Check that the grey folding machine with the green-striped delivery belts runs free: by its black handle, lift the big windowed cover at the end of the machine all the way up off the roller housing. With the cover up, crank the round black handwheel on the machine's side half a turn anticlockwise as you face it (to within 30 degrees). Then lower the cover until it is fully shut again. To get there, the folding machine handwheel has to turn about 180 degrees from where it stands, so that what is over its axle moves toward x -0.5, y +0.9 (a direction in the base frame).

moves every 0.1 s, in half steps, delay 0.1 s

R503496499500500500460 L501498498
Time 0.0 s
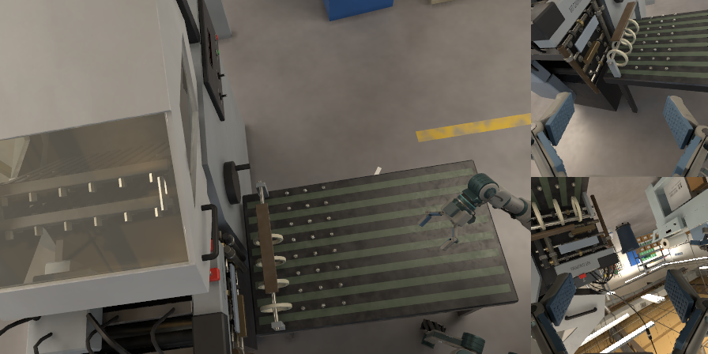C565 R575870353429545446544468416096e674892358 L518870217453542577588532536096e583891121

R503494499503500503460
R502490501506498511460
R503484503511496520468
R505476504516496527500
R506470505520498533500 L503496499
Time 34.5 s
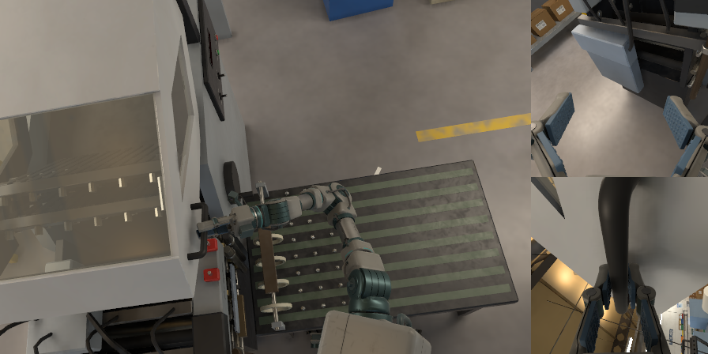C565 R414796344413461469472590468017e509875388 L418870190428542556569532565096e514891125

R502592529511502501500
R504584530511502501500
R503574528509502500500
R504556526505502498500
R505542522503502497500
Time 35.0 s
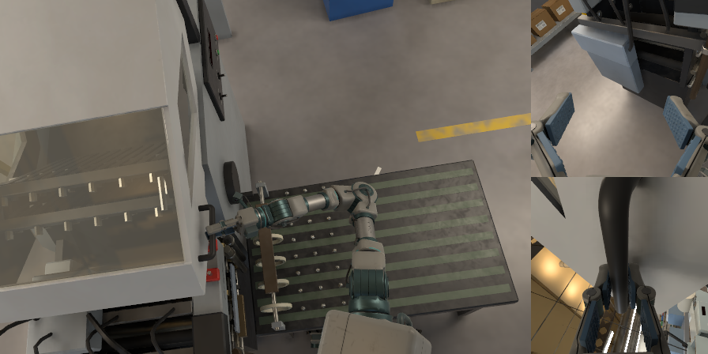C565 R413818350414464465470593478017e528874390 L419870191428542555569532565096e514891125

R506530520503502497500
R505524518503500499500
R505520518
R506518516501500498500
R505510513
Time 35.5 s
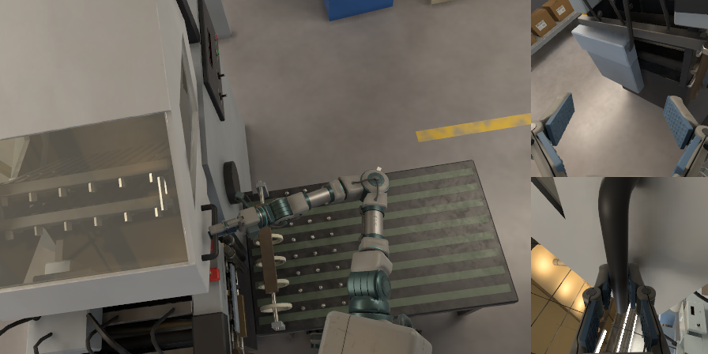C565 R413824352414465463470594481017e536860394 L419870190428542555569532565096e514891125

hold
hold
hold
R503500508500500500500
hold
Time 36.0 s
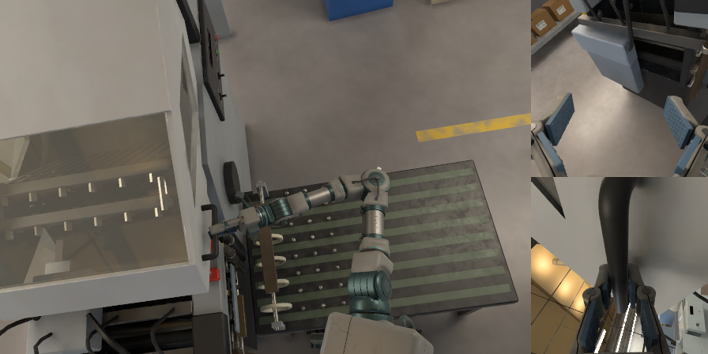C565 R413824352414465463470594481017e535860394 L419870190428542555569532565096e514891125

hold
hold
R505498504
hold
hold
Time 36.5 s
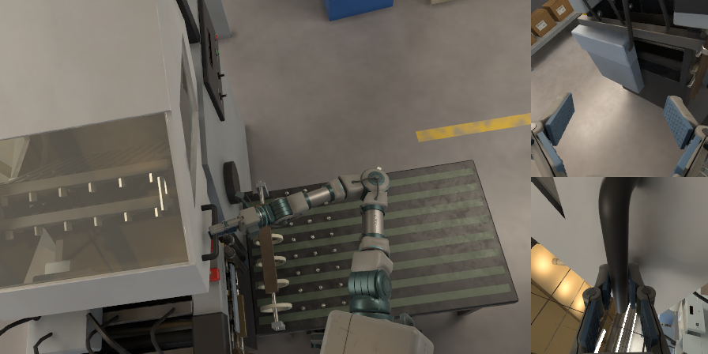C565 R413824352414465463470594481017e535861394 L419870191428542555569532565096e514891125

hold
R504498502
hold
hold
hold
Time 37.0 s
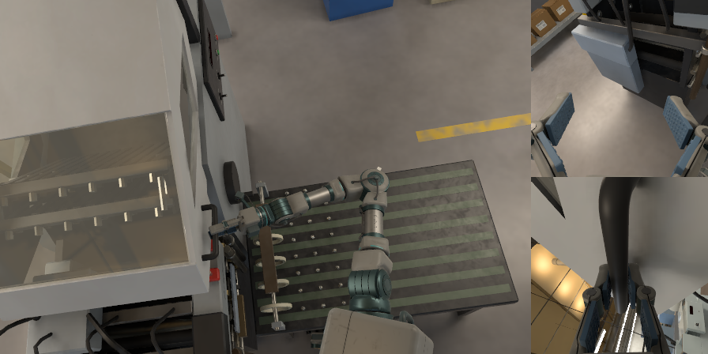C565 R413824352414465463470594481017e535861394 L419870191428542555569532565096e514891125

R504498502500500500533
hold
hold
hold
hold
hold
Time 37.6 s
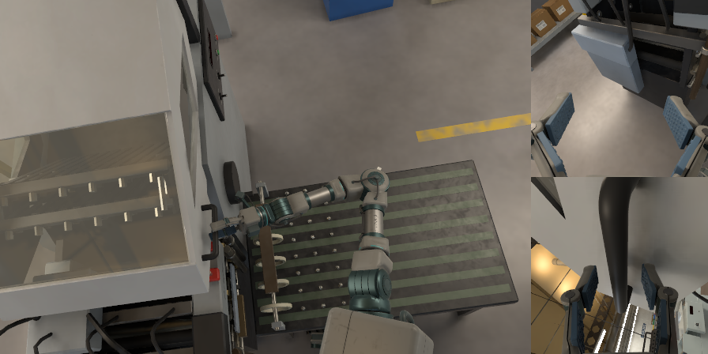C565 R413824352414465463470594481050e535861394 L419870191428542555569532565096e514891125

R504496502
R513504510
R525514518498502499540
R537518519498502499540
R548514520500500500540
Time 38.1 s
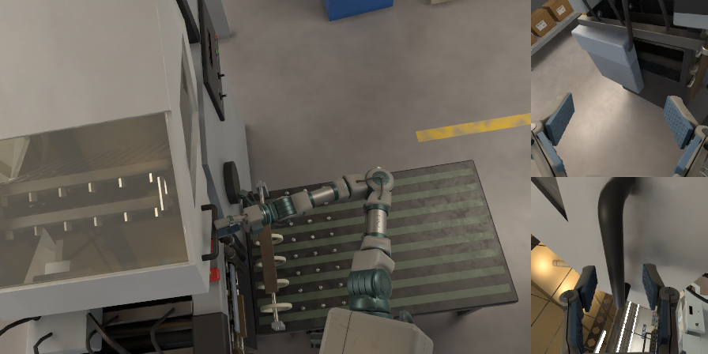C565 R418827355413465464471594481065e542860393 L419870191428542555569532565096e514891125

R560518523500500500530
R571522528e578492474
R575524528e583498468
R575524528e574498463
R565522525e562502465
